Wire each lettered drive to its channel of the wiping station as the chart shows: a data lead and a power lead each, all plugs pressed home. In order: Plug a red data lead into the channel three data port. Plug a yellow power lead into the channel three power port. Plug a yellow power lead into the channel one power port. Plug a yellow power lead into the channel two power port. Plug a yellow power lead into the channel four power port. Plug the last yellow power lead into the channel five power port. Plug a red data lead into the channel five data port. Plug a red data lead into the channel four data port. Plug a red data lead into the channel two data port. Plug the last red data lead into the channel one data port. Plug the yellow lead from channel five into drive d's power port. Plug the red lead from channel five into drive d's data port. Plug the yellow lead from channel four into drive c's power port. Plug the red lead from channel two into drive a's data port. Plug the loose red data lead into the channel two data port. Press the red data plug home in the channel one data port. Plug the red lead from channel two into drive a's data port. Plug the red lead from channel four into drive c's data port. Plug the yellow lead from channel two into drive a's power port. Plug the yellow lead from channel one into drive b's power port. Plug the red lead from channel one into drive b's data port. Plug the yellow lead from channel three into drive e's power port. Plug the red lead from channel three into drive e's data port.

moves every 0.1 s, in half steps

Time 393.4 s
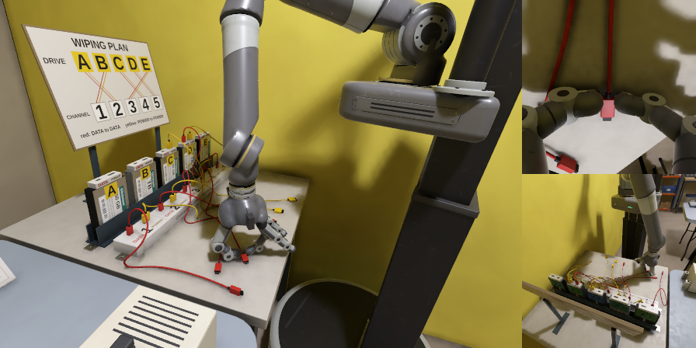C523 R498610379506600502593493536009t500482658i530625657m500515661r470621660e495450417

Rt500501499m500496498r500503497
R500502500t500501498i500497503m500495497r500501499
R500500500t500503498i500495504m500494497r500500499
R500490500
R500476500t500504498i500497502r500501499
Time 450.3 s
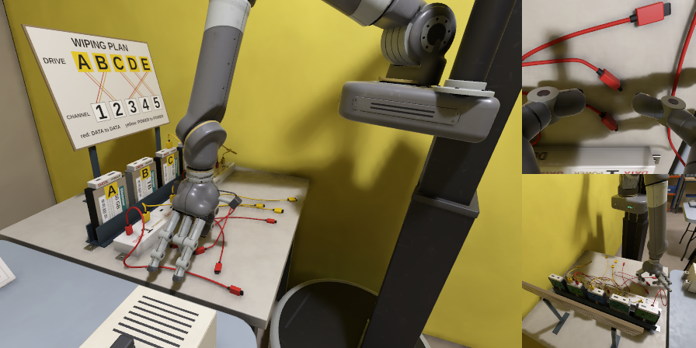C523 R468604380494600500463498407044t500465658i530625657m500533660r470625657e499442403

R500498496505566502500
R499498496505564502500
R499498498505560502500
R499500498503544501500
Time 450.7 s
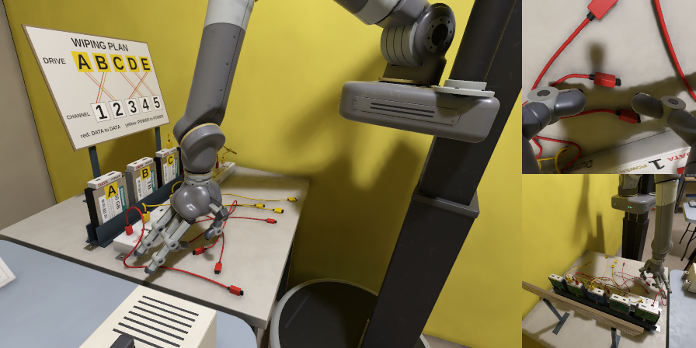C523 R468603380494600506424500435044t500465658i530625657m500533660r470625657e502442391

R499500498502526499500
R501500502502512499500
hold
hold
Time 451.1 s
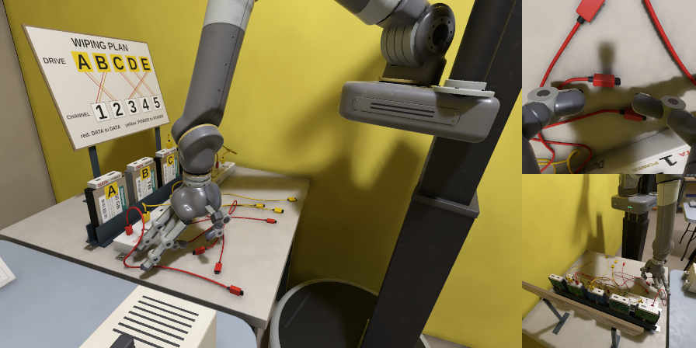C523 R468603380495600507419500442044t500465658i530625657m500533660r470625657e503442389

hold
R503506497500502500500
R505514496500506500500
R505520496500508500500
R506522498500508500500
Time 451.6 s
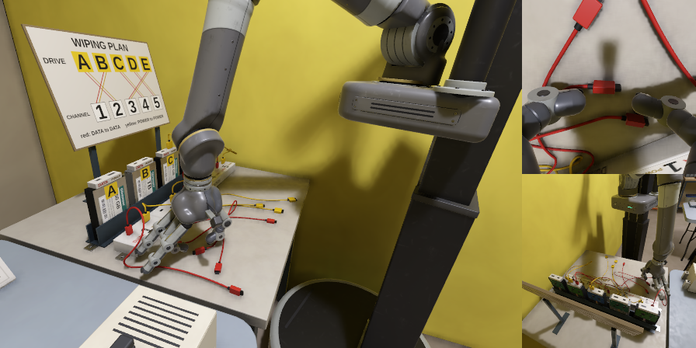C523 R469606379496600507417500445044t500465658i530625657m500533660r470625657e502444388

R504516499
R502510499
hold
hold
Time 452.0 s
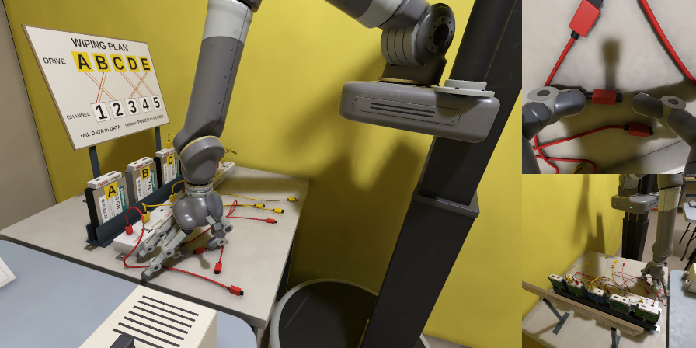C523 R469609379496600508416500446044t500465658i530625657m500533660r470625657e502447387

hold
hold
hold
Rt500502500m500496500
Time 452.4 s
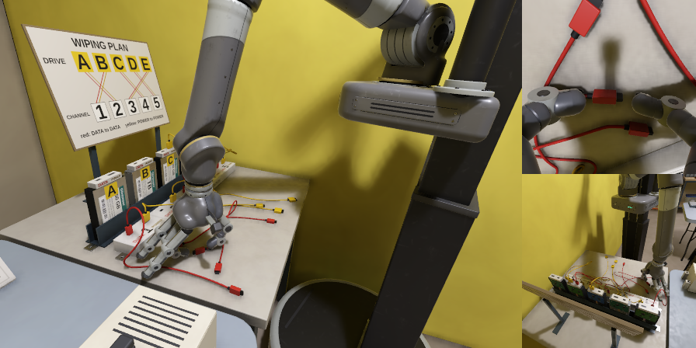C523 R469609379496600508416500446044t500465658i530625657m500533660r470625657e502446387

Rm500495500
Rt500505500m500495500
Rt500506500m500495500
Rm500495500
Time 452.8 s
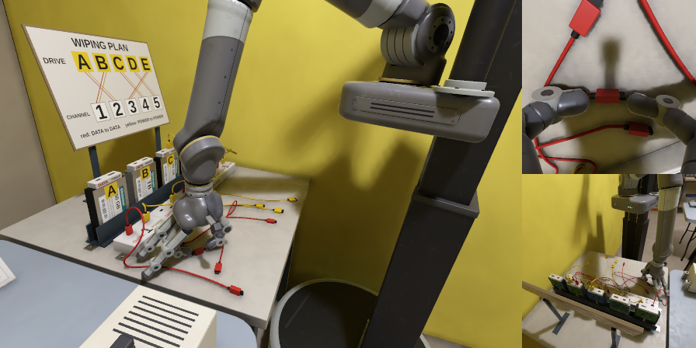C523 R469609379496600508416500446035t500469658i530625657m500527660r470625657e502446387

Rt500504500m500495500
Rt500503500m500501500
Rt500503499m500501500
Rt500504499
Rt500504499
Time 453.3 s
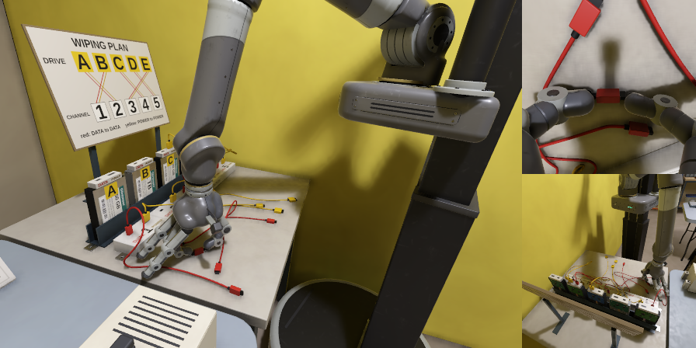C523 R469609379496600508416500446028t500474658i530625657m500525660r470625657e502446387

Rt500504500
Rt500503500
Rt500503500
Rt500499500m500499500
Rt500500499i500497503m500495498r500497503
Rt500501499i500493506m500494498r500493506
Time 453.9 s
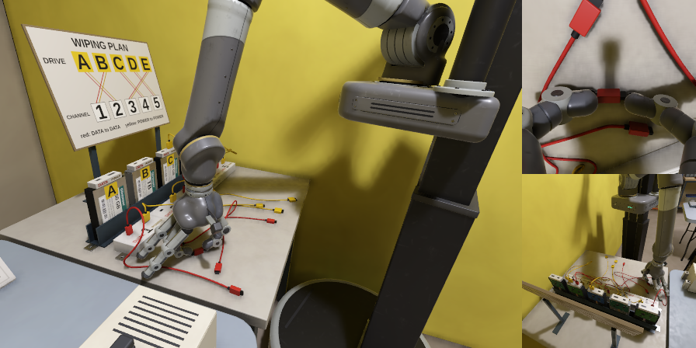C523 R469609379496600508416500446025t500477658i530624657m500525660r470624657e502446387

Ri500493506r500493506
Rt500502499i500492506m500495498r500492506
Ri500492506m500494498r500492506
Rt500503499i500492506r500492506
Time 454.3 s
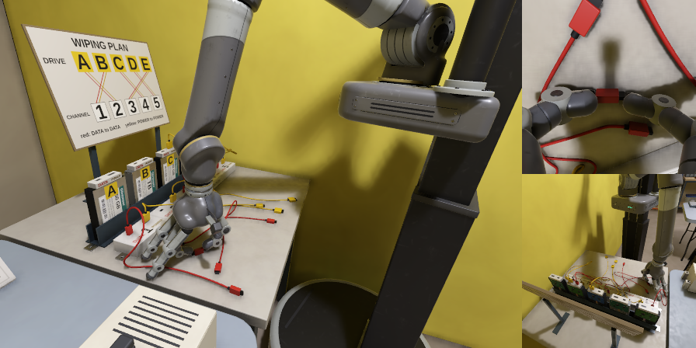C523 R469609379496600508416500446024t500477658i530616664m500524660r470616664e502446387

Ri500492505r500492505
R501500502500498500500i500492505r500492505
R504498499500486500500i500492505r500492505
R510498494500470500500i500492505r500492505
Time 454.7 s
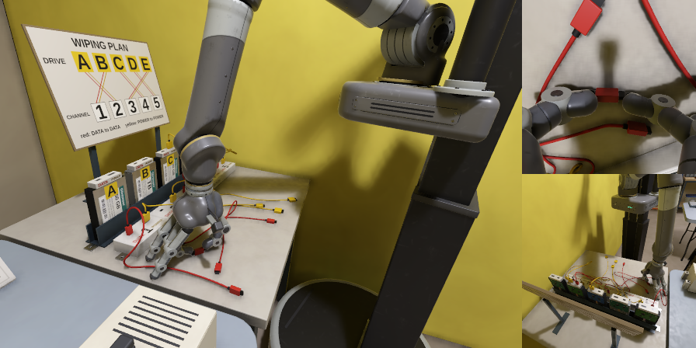C523 R469608379495600507417500444023t500477658i530609669m500523660r470606671e502446387

R517498489500454500500i500492505
R520500486502440499500
R525502486502434499500
R526504490501436497500
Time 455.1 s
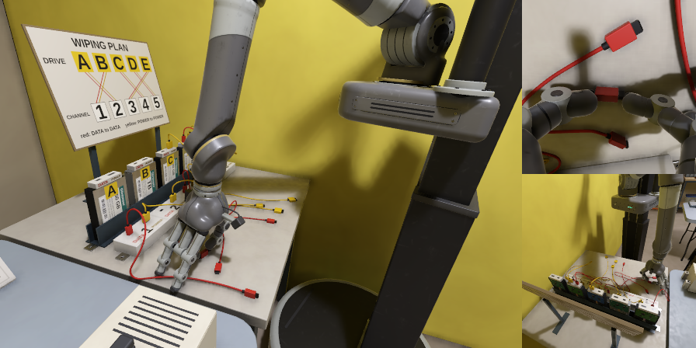C523 R473608376492600504444499417023t500477658i530605672m500523660r470600675e503444385

R517506495496450491500
R506506500493466481500e464522600
R496506506491482476500
R489506504491492471500e467550620
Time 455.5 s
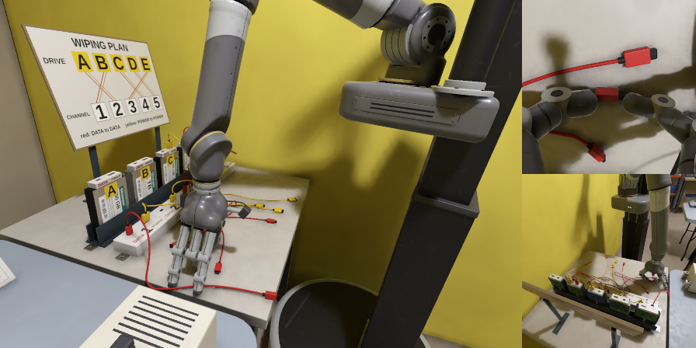C523 R475608375500600498474498404023t500477658i530603673m500523660r470600675e498447403

R486510503490498468500e473566607
R486514503488498464500e478582592
R486518503488498464500e484586564
R489518500491500467500e489580532
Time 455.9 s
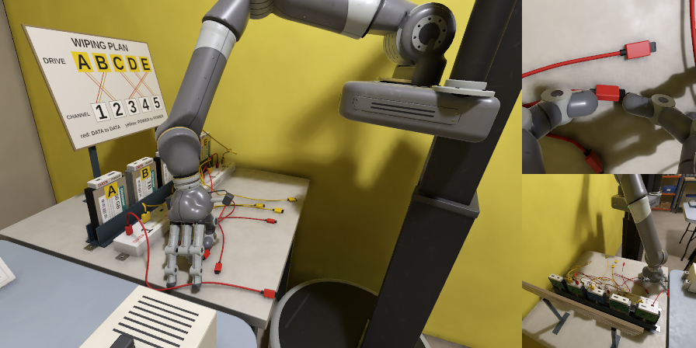C523 R473608376525596486477491403023t500477658i530601674m500524660r470601674e494460425

R493518498499502477500e493560509
R497516497506504487500e495532487
Re495516470
hold
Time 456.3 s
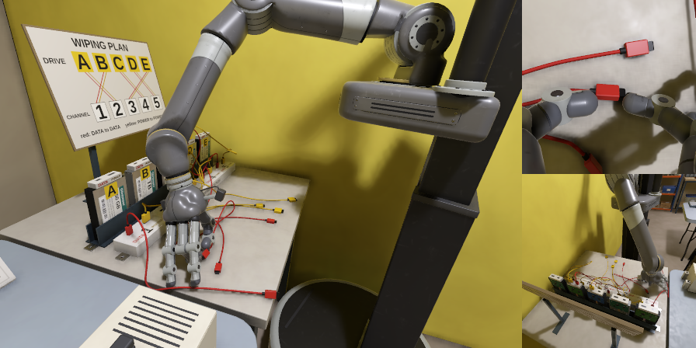C523 R473609376532593481477488403023t500477658i530601674m500524660r470601674e493466430

hold
hold
hold
hold
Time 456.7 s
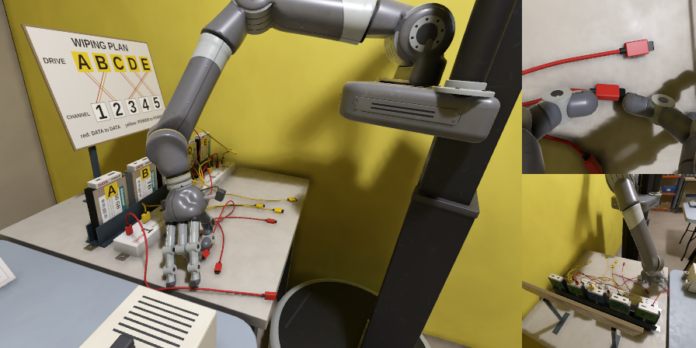C523 R473609376532593481477488403023t500477658i530601674m500524660r470601674e493466430

hold
hold
R499512496509504496500
R499510498509504501500
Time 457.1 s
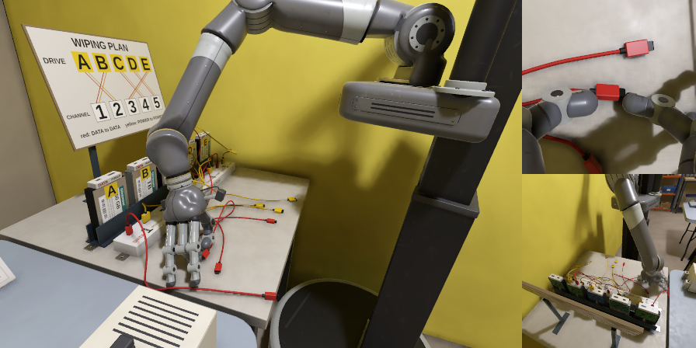C523 R473609376531593481477488403023t500477657i530601674m500524660r470601674e493465430

R499506498507504506500
R498502501504506511500
R494504502505506513500
R494508502502504512500
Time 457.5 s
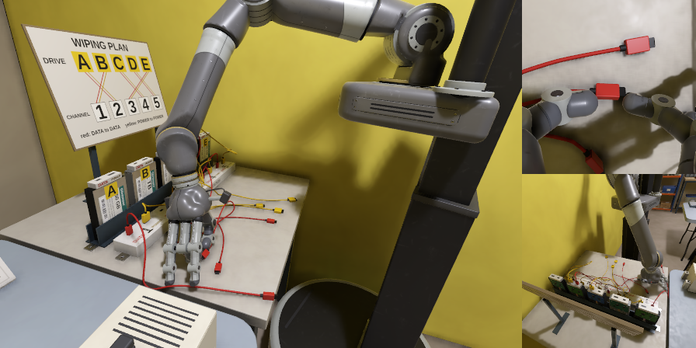C523 R472609377524595480476486404023t500477657i530601674m500524660r470600675e494461430

R494508502502504510500
R494508502501504508500
R496508501501502504500
hold
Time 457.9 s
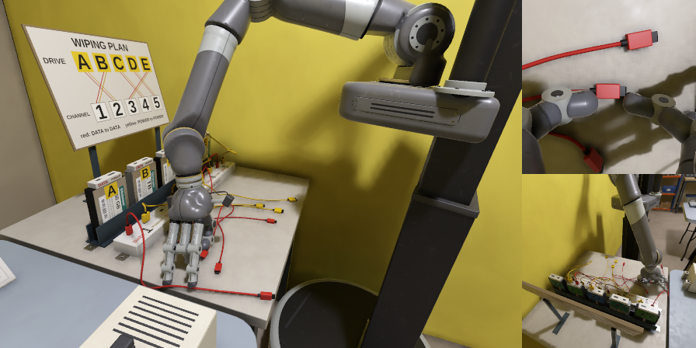C523 R471610377517597481476485404023t500477657i530601674m500524660r470600675e494459429

hold
hold
hold
hold
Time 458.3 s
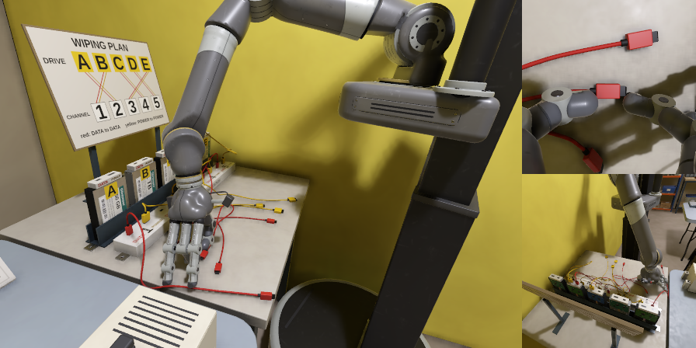C523 R471610377517597481476485404023t500477657i530601674m500524660r470600675e494459429

hold
hold
hold
hold
hold
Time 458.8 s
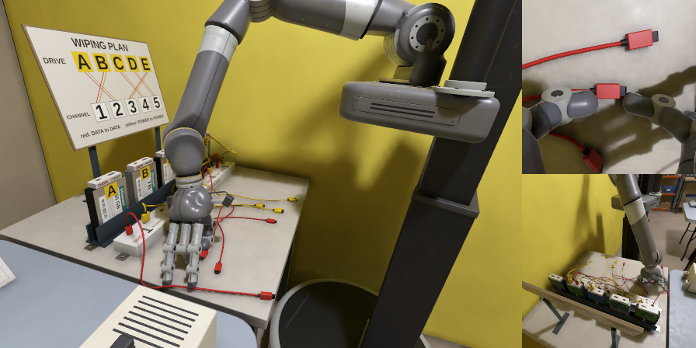C523 R471610377517597481476485404023t500477657i530601674m500524660r470600675e494459429

hold
hold
hold
hold
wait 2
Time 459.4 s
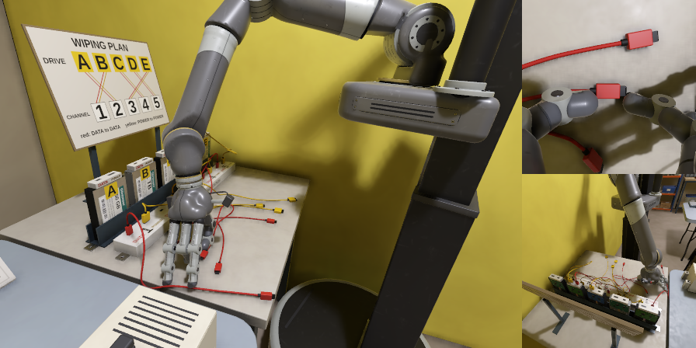C523 R471610377517597481476485404023t500477657i530601674m500524660r470600675e494459429

hold
hold
hold
hold
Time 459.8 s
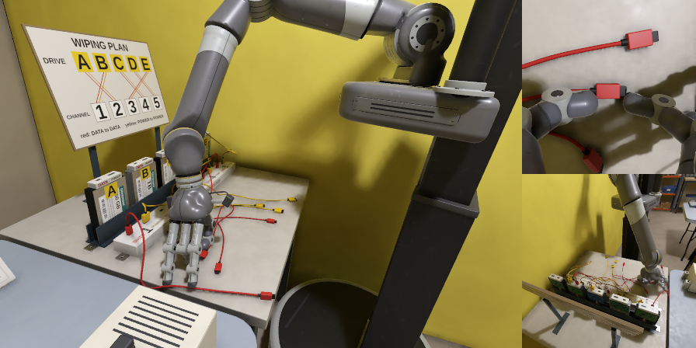C523 R471610377517597481476485404023t500477657i530601674m500524660r470600675e494459429

hold
hold
hold
R499504503504502505500
R501504502504504511500
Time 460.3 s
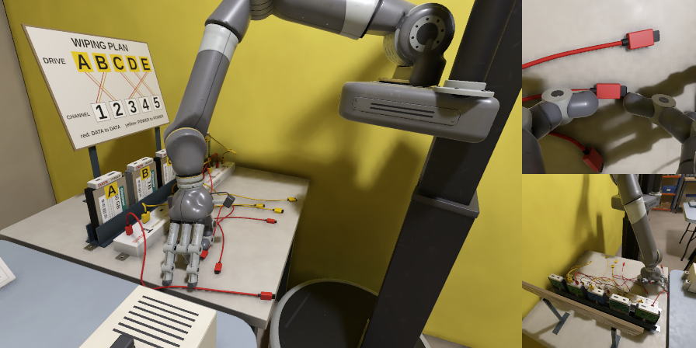C523 R471610377514597482476485404023t500478657i530601674m500524660r470600674e494458428

R500504500504504511500
R500504500504504509500
R500504500503502507500
hold
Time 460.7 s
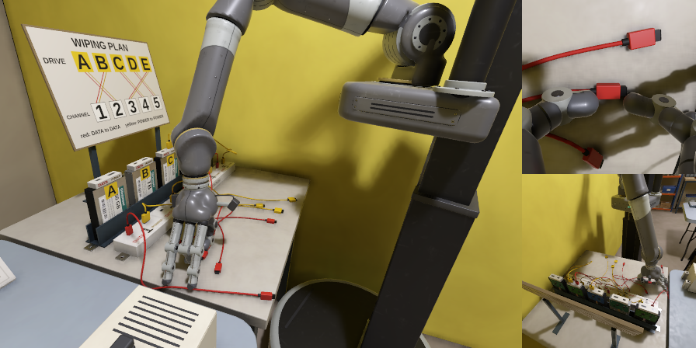C523 R471610377507598484476486404023t500478657i530601674m500524660r470600675e495454422

hold
hold
hold
hold
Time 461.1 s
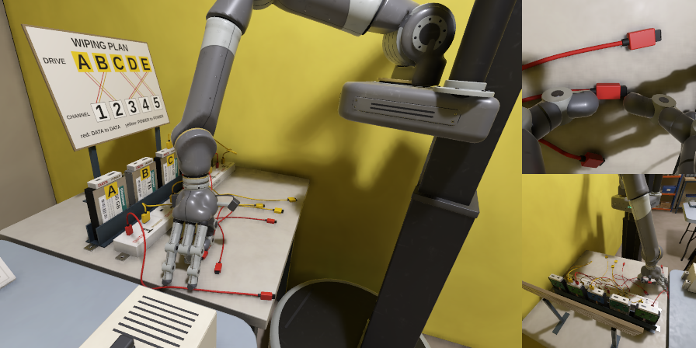C523 R471610377507598484476486404023t500478657i530601674m500524660r470600675e495454422

hold
R500500500500500500500
hold
hold
hold
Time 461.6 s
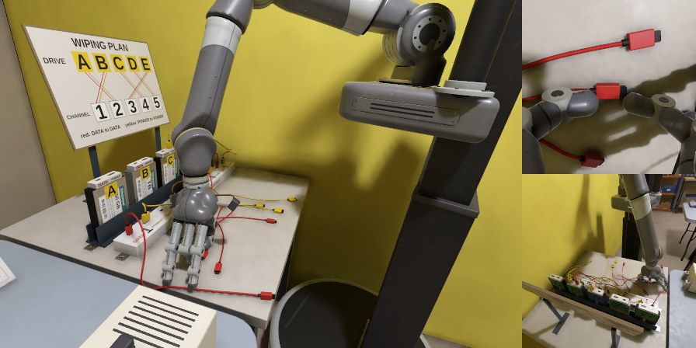C523 R471610377508598484476486404023t500477657i530601674m500524660r470600675e495453422

R500500500500500500500
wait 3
Rt500503499
Rt500502499i500503498m500495497r500503498
Rt500497500i500512493m500499499r500512492
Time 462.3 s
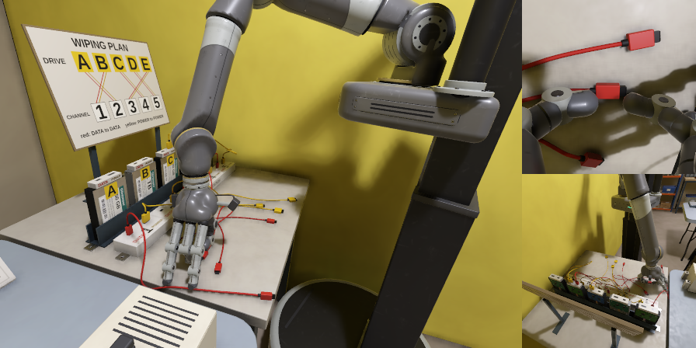C523 R471610377508598484476486404023t500477657i530601674m500524660r470600675e495453422

Rt500492501i500518487m500504500r500522485
Rt500491501m500506500r500520486
Rt500491501i500508494r500514489
Rt500493501
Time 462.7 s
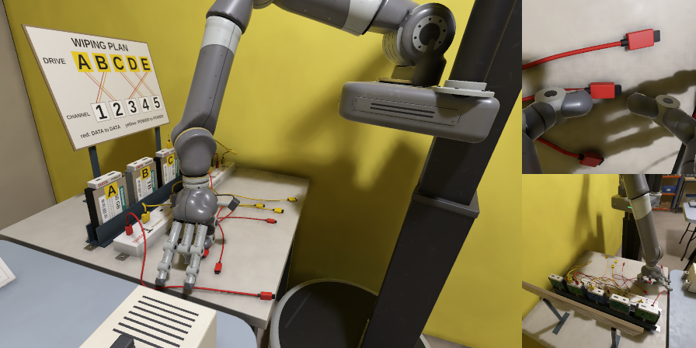C523 R471610377508598484476486404034t500471657i530615666m500529660r470623659e495453422

Rt500494501
Ri500505496
Rt500496502i500505496
Ri500505496
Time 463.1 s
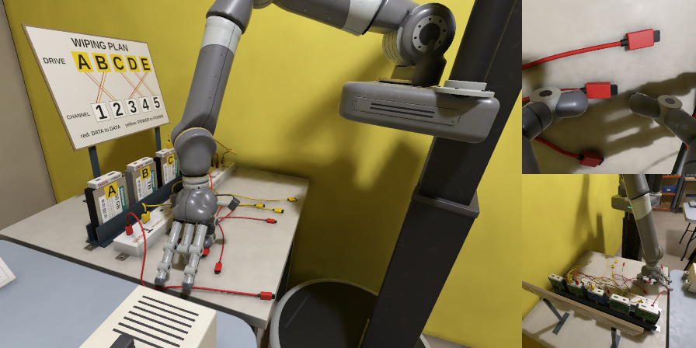C523 R471610377508598484476486404039t500467657i530620661m500530660r470623659e495453421

Ri500504496
Ri500503497
Rt500498502
hold
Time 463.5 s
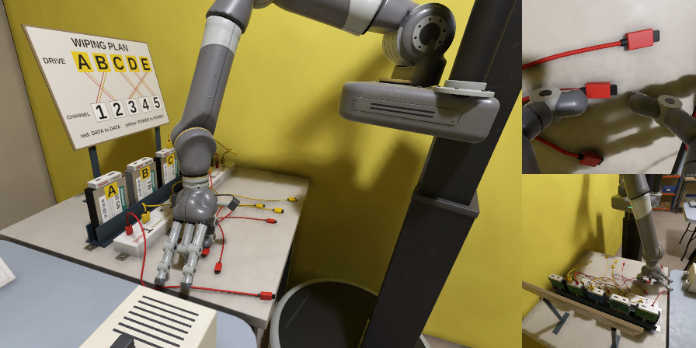C523 R471609377508598484476486404039t500467657i530624657m500530660r470623659e495453421

R499504503500502500500
R499502503t500498502
R499496503
R499488503t500498502
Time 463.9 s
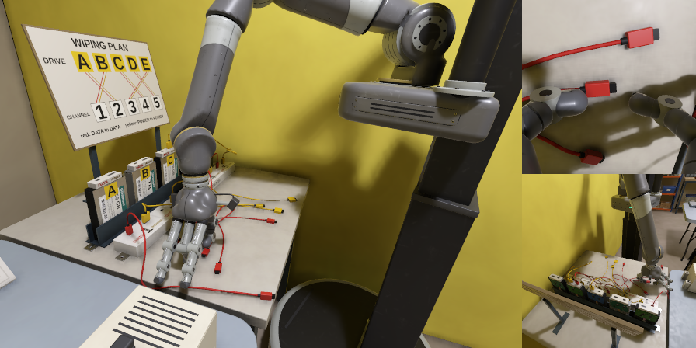C523 R471609377508598484475487404040t500467658i530624657m500530660r470623659e495453421

R501478502t500499502m500499500
R502470499501488502500t500506500m500495500
R501466497506468504500t500507499
R499468498507452508500m500495500
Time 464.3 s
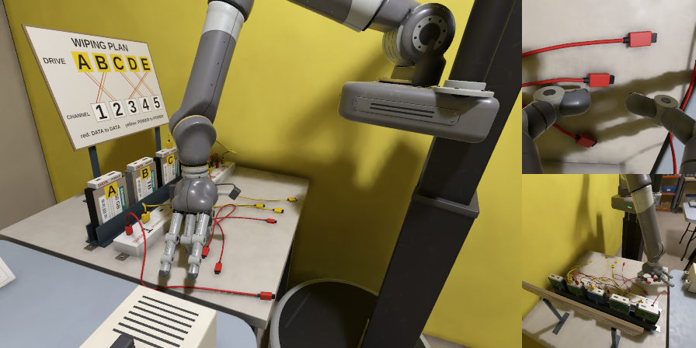C523 R471603377507599487487488402033t500470659i530624657m500526660r470623659e496447421

R504474499507440508500t500504499m500495500
R505482502505434507500t500503499
R507488506502432506500t500503499
R508490510501432504500t500503499
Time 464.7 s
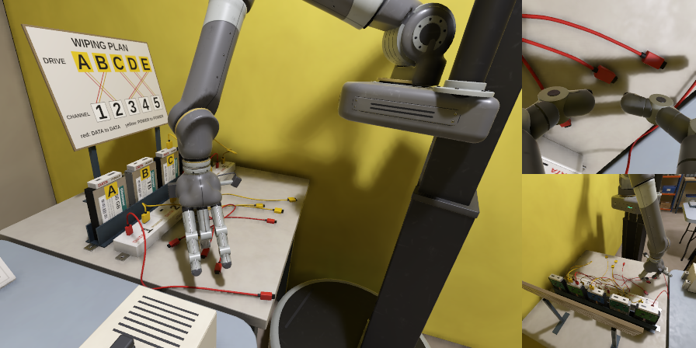C523 R472599378506600494536492407024t500474658i530625657m500522660r470623659e498444420

R510492509501434502500t500500499i500499501m500497499r500501499
R507492508499434503500t500502500i500501500m500499500r500502498
R507492508499432503500t500501499i500499501m500497499r500501499
R509492507499434503500t500502500i500500499m500501500r500503497
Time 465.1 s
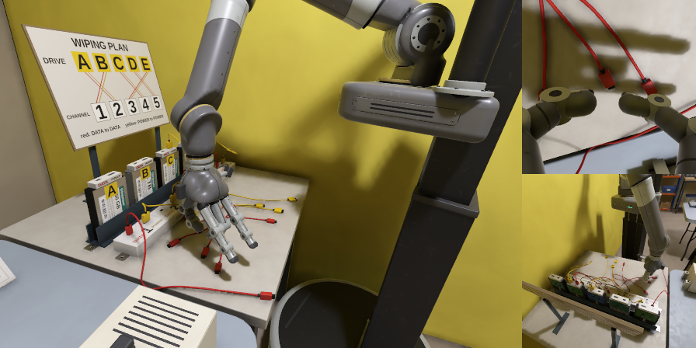C523 R474597380506600497583493444020t500476657i530624658m500519659r470622659e498443423

R509494507499438503500
R507494506499450503500i500504497
R504496505500468500500i500503497r500504496
R503498501500484500500i500504496
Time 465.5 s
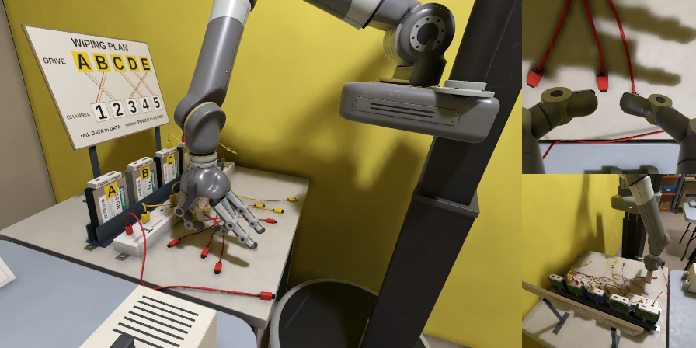C523 R475595381506600499596494474021t500477658i530623658m500521660r470622659e499442426

R500500500500494500500i500501499
hold
hold
R500508500499500498500
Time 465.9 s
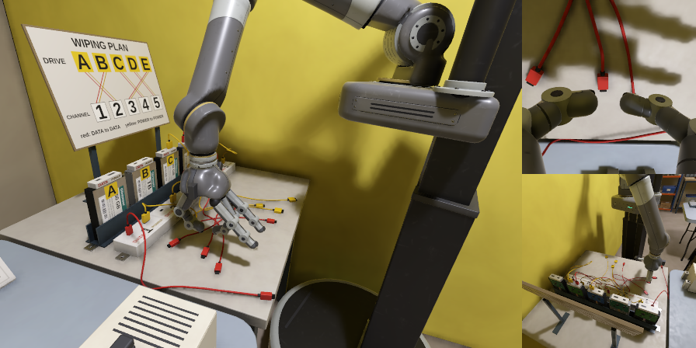C523 R475596381506600499597494476021t500477658i530625657m500521660r470622659e499442426

R498520501499498498500
R494536502499496496500
R492546501498494494500
R496542501
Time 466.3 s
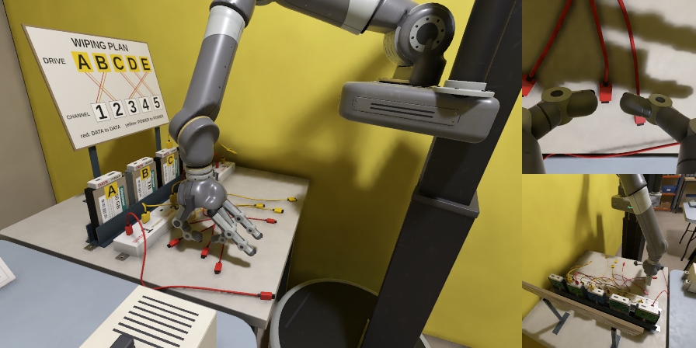C523 R474604381510599498597490479021t500477658i530624657m500521660r470622659e496450427

R498528501499498498500
R499514498
R500504500
hold
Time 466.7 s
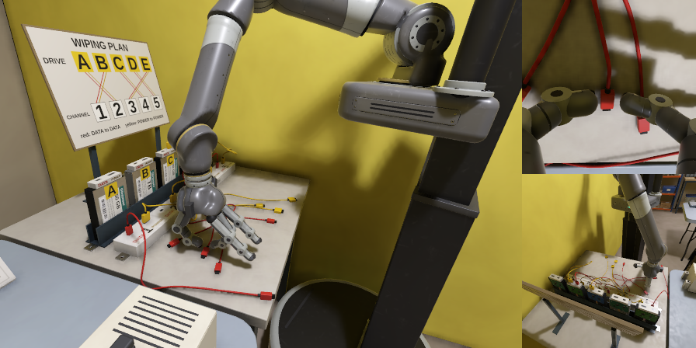C523 R474607381510599498597489480021t500477658i530624657m500521660r470622659e495454427

hold
R500502500501498502500
R500506500
R500508500
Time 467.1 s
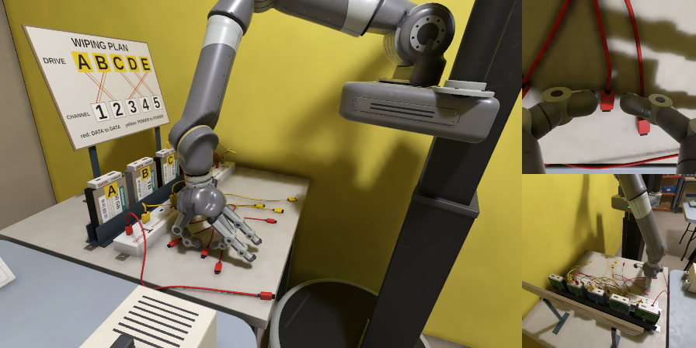C523 R474607381510600498598490481021t500477658i530624657m500521660r470622659e495454426

R500508500500498500500
hold
hold
Rt500504500m500496500r500502498
R501500502t500505500
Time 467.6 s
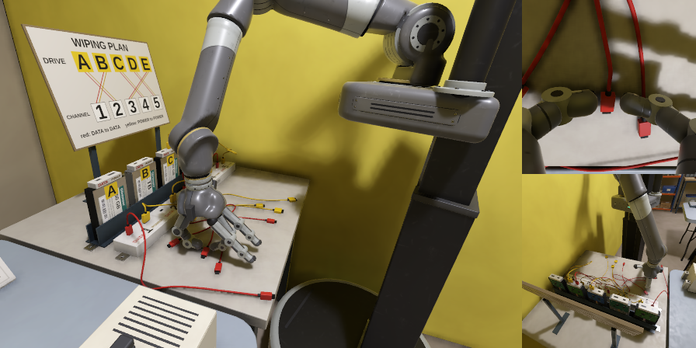C523 R474609381510600498598490482021t500477658i530624657m500521660r470622659e495455426

Rm500496500
Rt500504500m500495500r500503497
Rt500503500
Rt500503500m500495500
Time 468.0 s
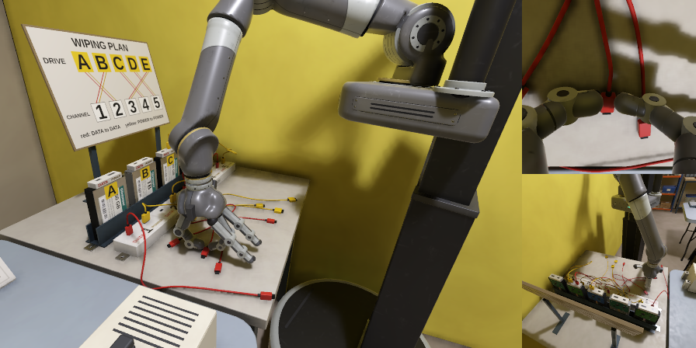C523 R474609381510600498598490482009t500482658i530624657m500514660r470621661e495455426

Rt500504500m500495500
Rt500501499m500497498
Rt500505496i500494505m500490494r500501499
Rt500509493i500493506m500483489r500497502
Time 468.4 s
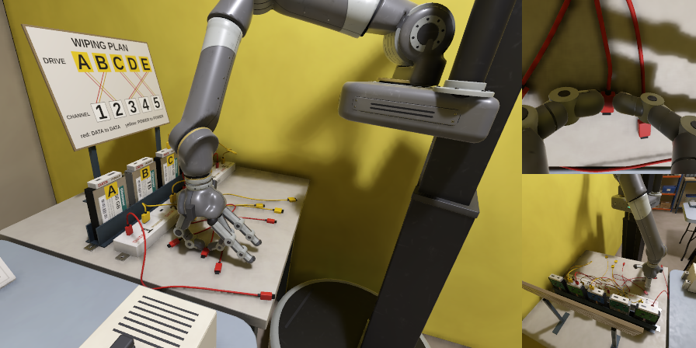C523 R474609381510600498598490482008t500483658i530623658m500513660r470620661e495455426

R500498500t500511493i500492506m500482489r500494505
R500488500t500512493i500492506m500481488r500494505
R500476500i500492506r500496503
R500460500i500492505r500496503
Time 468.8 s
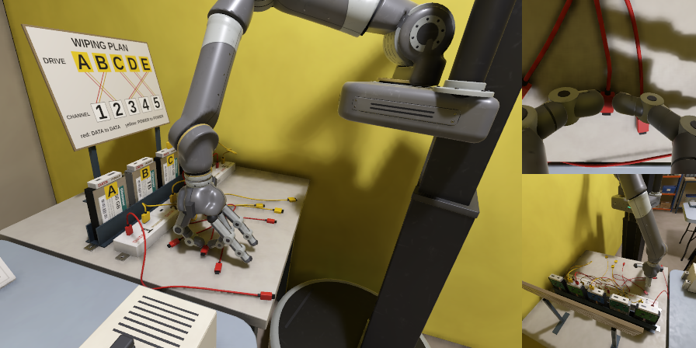C523 R474606381510600498598490482007t500483658i530613666m500513660r470612668e495453427

R500448500t500513492i500492505
R500454500i500492505r500497502
R502470499i500492505
R502486499500500500500i500492505
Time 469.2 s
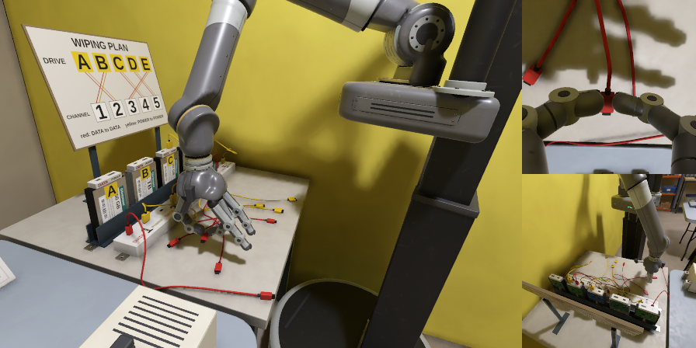C523 R474597381509600498598490482007t500483658i530603672m500513660r470608670e498446428

hold
hold
R495500504504510499500
R491500510507522495500
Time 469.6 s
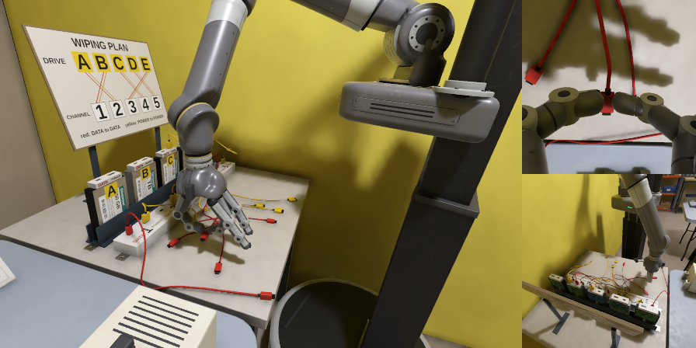C523 R474596382510600499597491478007t500483658i530598676m500513660r470608670e498445428

R485500517510538492500
R479500523515554490500
R474498527516562485500
R474498527515566483500
